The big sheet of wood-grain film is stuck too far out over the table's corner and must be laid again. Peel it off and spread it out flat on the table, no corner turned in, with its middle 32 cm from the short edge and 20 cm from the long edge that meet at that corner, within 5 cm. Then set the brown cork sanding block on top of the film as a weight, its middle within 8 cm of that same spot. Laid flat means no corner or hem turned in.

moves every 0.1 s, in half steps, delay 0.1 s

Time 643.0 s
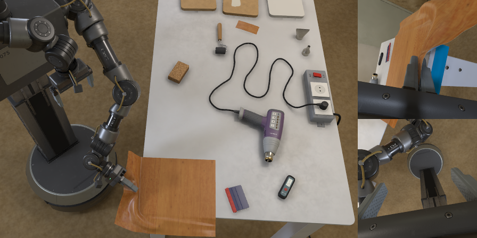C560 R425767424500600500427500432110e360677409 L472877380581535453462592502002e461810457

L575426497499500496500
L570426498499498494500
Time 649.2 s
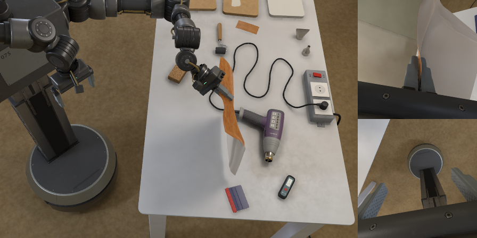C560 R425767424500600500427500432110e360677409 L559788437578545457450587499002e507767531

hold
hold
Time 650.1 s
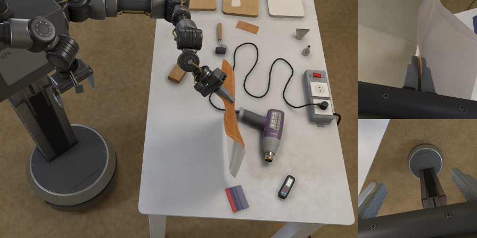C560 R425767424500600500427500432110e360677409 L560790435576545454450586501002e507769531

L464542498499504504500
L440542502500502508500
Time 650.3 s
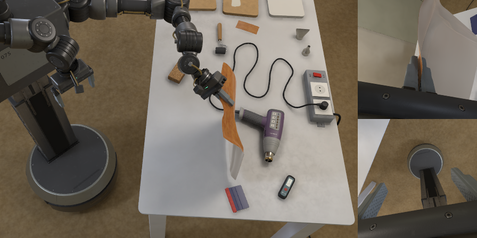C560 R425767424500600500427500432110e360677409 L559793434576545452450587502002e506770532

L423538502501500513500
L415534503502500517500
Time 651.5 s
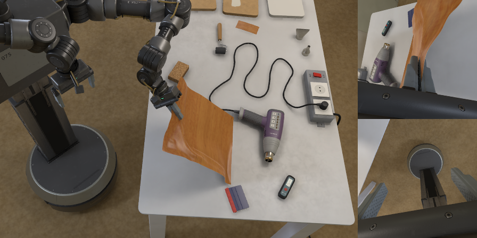C560 R425767424500600500427500432110e360678410 L514822436557567453425566503002e508762518

L457584500e496550481
L469572501500502502500e496546493
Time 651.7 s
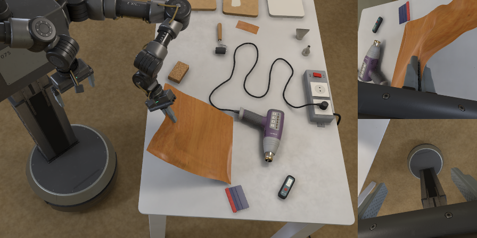C560 R425767424500600500427500432110e361677409 L507831436554570454422562504002e507764514

L479554501e494540501
L487530501e497526503
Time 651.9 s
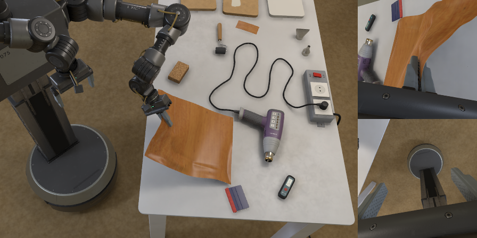C560 R425767424500600500427500432110e361677409 L504839436553571454422562504002e507768513

hold
hold
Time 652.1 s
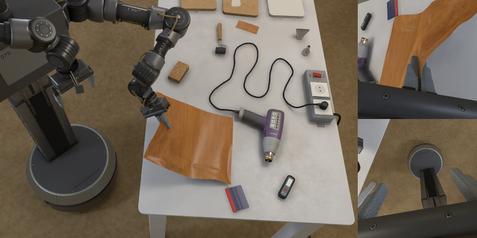C560 R426767424500600500427500432110e360677409 L503843436553571453421562504002e507772513

L498498500
hold
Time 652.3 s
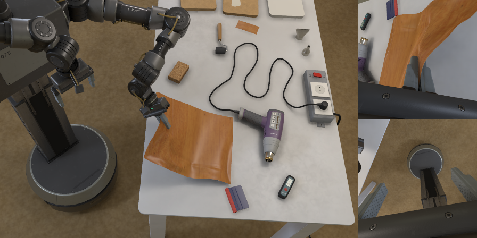C560 R425767424500600500427500432110e360677409 L502843436553571453421562504002e507772513

hold
L500500500
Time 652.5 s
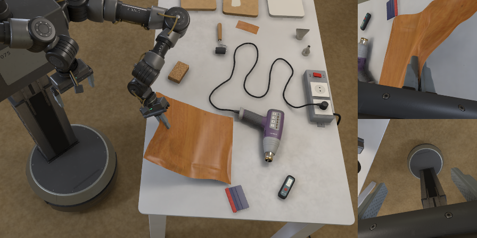C560 R425767424500600500427500432110e360677409 L502843436553571453421562504002e507772513

hold
hold
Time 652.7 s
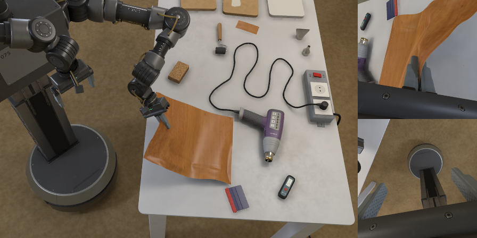C560 R425767424500600500427500432110e360677409 L503843436553571453421562504002e507772513

L498502500
L489518504499502496500
L482536508498504491500
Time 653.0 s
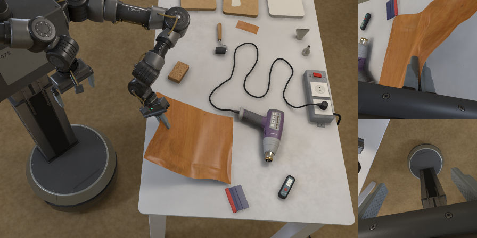C560 R425767424500600500427500432110e360677409 L502843436553571453421562504002e507772513

L477542509498506489500
L479538509498504489500e492534515
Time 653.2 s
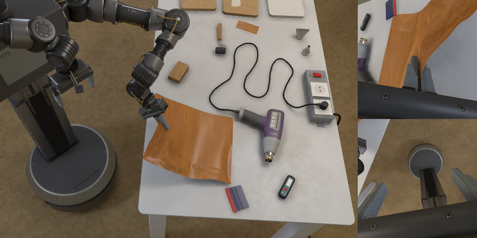C560 R425767424500600500427500432110e360677409 L501846437554570453423563505002e506776514

L476538507498504489500e497512503
L474538504498504489500e501482478
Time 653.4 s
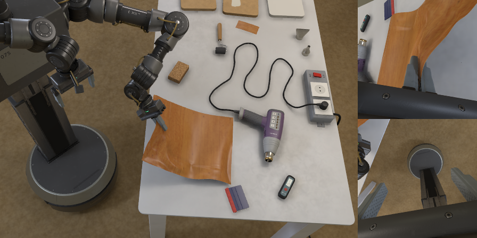C560 R425767424500600500427500432110e360677409 L499851438556567451426567506002e505779515

L477534503498504489500e503452437
L483532502499502487500e494438386
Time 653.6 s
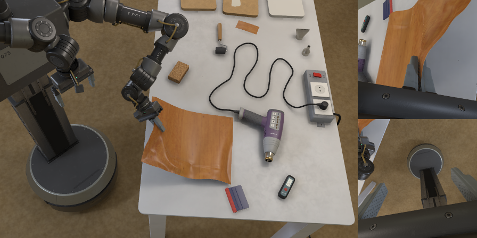C560 R425767424500600500427500432110e360677409 L496856439558564450429570506002e505779514

L483530504499502487500e479450363
L483532504500500484500e470488376
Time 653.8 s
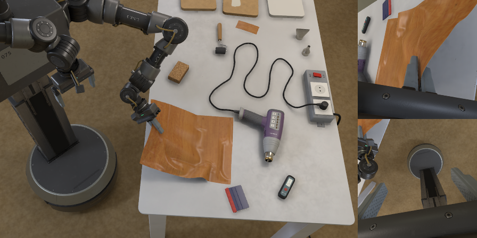C560 R426767424500600500427500432110e360677409 L496859439560562450431572507002e505773503

L479544503498500481500e463546415
L478554507497498479500e462578444
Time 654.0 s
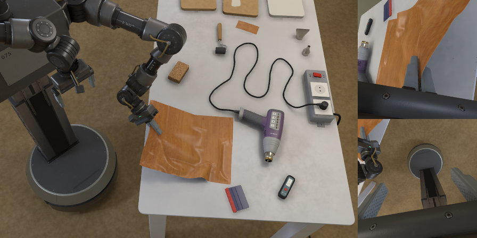C560 R425767424500600500427500432110e360677410 L494862439564558449436576507002e502770489

L475550500497502479500e463582458
L476546505499498479500e471586491
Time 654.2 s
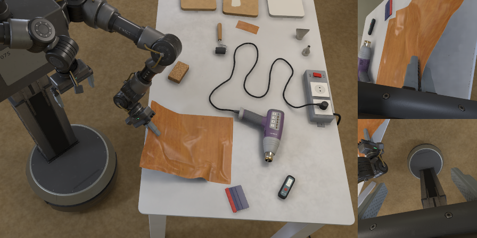C560 R425767424500600500427500432110e360677409 L493867440567554449440580506002e497776481

L475538500496502481500e466574480
L477538503498500481500
